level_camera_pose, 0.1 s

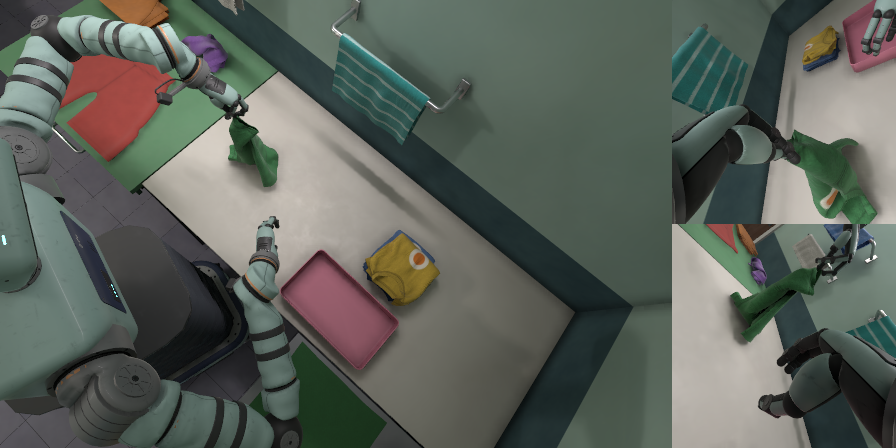R -71 889 249, 23 92 32, -10 -31 95, 40, tips 12 13 104, 18 65 105, 3 66 105. L -179 765 511, 0 100 0, -99 0 10, 0, tips 8 -48 101, 17 -32 101, 2 -53 104. Base. Camera 1037, 9 95 31, 100 -10 0
R482722312523592532490469595040t500500500i500500500m500500500 L455691378500600500401500510000t500500500i500500500m500500500 B500500500

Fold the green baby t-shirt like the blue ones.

R479724319529591530486473595040 Lt510471480i497515490m501511496
